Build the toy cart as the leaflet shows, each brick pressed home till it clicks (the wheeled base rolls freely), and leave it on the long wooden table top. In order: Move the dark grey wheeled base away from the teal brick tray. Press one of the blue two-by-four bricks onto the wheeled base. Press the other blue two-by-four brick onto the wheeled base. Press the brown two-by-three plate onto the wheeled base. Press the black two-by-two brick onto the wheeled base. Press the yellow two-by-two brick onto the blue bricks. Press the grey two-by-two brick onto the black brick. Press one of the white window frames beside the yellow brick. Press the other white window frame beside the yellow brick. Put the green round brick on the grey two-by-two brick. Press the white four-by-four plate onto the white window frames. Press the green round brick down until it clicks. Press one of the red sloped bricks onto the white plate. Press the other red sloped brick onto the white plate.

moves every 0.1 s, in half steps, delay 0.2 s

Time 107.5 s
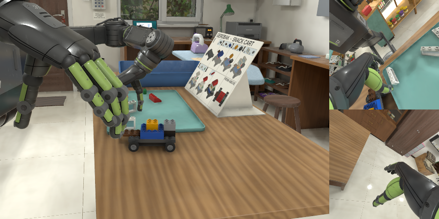C518 R476536337500600500600500495096t515488623i521606624m504606625r487607622l472604602e390525314 L475578484500600500600500503051t515498624i515408626m506457574r490460566l479461560e461528543

hold
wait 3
L500514502
L498530502498498500500
L498536500
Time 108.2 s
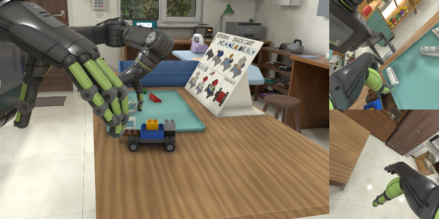C518 R476536338500600500600500495096t515488623i521606624m504606625r487607622l472604602e390525314 L475578484500600500600500503051t515498624i515408626m506457574r490460566l479461560e461528543

L500532502
L500526502
L498518502
L498510502
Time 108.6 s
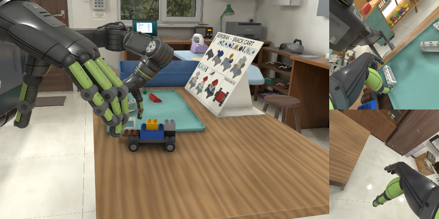C518 R476536338500600500600500495096t515488623i521606624m504606625r487607622l472604602e390525314 L475585484500600499600500504051t515498624i515408626m506457574r490460566l479461560e461532543

hold
hold
Lt500494500i500504500
hold
Lt500494500
